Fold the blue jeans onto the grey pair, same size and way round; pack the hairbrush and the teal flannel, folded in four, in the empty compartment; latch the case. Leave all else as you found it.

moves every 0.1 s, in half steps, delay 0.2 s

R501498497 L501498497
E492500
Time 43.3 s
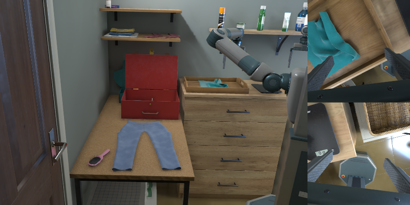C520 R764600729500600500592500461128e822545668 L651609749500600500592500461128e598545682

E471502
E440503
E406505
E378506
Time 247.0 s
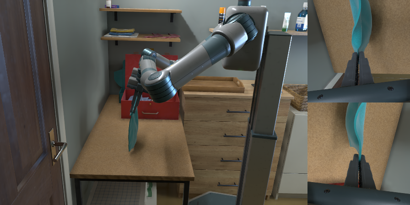C520 R475631630472596500404472502004e547595689 L473631579472596500596528498004e508570496

hold
hold
hold
hold
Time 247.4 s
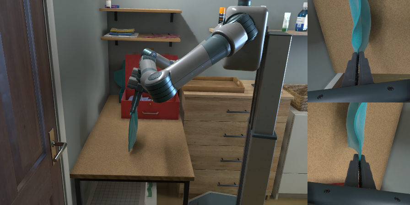C520 R475631630472596500404472502004e547595689 L473631579472596500596528498004e508570496

hold
hold
hold
hold
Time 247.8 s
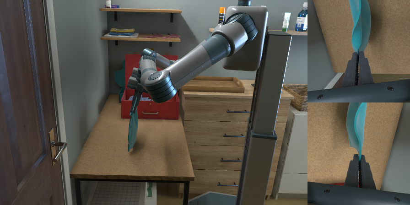C520 R475631630472596500404472502004e547595689 L473631579472596500596528498004e508570496

hold
hold
hold
hold
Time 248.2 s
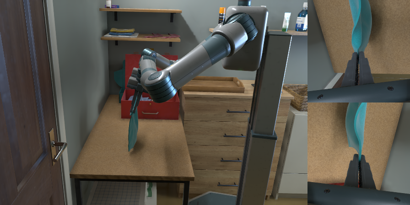C520 R475631630472596500404472502004e547595689 L473631579472596500596528498004e508570496

hold
hold
hold
hold
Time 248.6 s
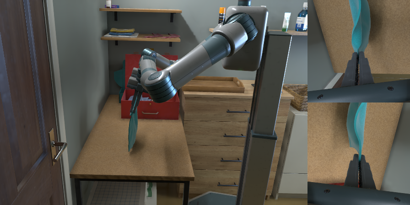C520 R475631630472596500404472502004e547595689 L473631579472596500596528498004e508570496

hold
hold
hold
hold
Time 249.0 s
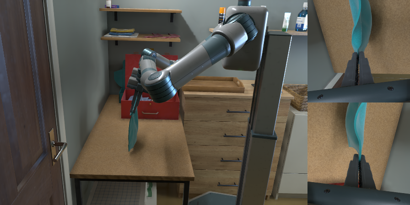C520 R475631630472596500404472502004e547595689 L473631579472596500596528498004e508570496

hold
hold
hold
hold
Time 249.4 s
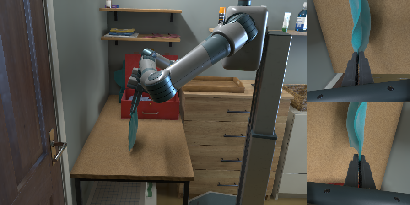C520 R475631630472596500404472502004e547595689 L473631579472596500596528498004e508570496

hold
hold
hold
hold
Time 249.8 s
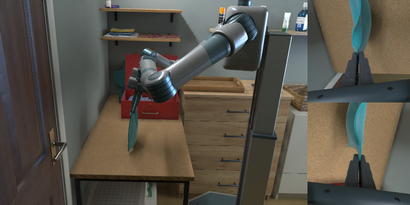C520 R475631630472596500404472502004e547595689 L473631579472596500596528498004e508570496

hold
hold
hold
hold
